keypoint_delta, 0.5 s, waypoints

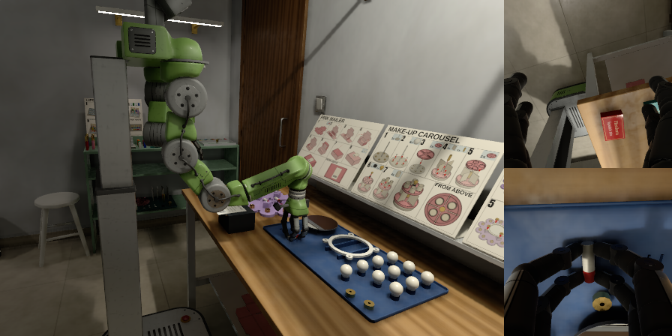R 173 520 1049, 0 100 0, -44 0 90, 9, tips 18 -12 146, 18 13 146, -18 14 146, -18 -11 146. L -337 389 1698, 0 100 0, 99 0 11, 126, tips 18 74 147, 18 -74 147, -18 -74 147, -18 74 147. Base. Camera 539, 1 25 97, 100 -4 0

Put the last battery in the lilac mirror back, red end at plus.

R495433528501500511500500490t500510496i500487495m500488496r500514495 L500500500500499500500500499
